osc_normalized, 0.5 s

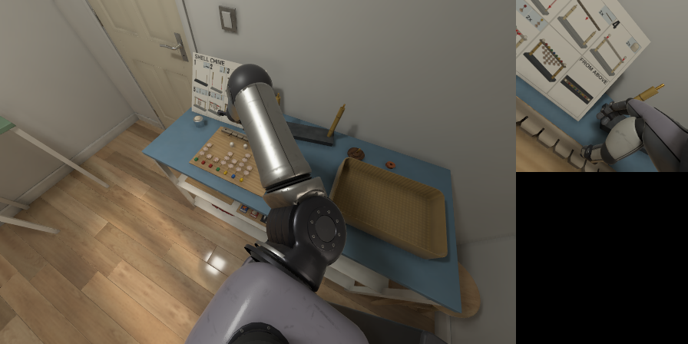R 485 -547 906, 9 -8 -99, 1 -100 8, 46, tips 12 10 105, 20 68 105, 5 69 105, -8 34 55. Base. Head -55 58. Camera 90 -59 1492, 30 -43 -85, -82 -57 0

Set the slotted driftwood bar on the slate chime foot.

[0.016, 0.028, -0.081, 0.029, 0.073, 0.096, -0.14, 0.000, 0.000, 0.000, 0.000, 0.000, 0.000, 0.000, 0.000, 0.000, 0.000, 0.000, 0.000, 0.000, 0.000, 0.000, 0.000, 0.000]
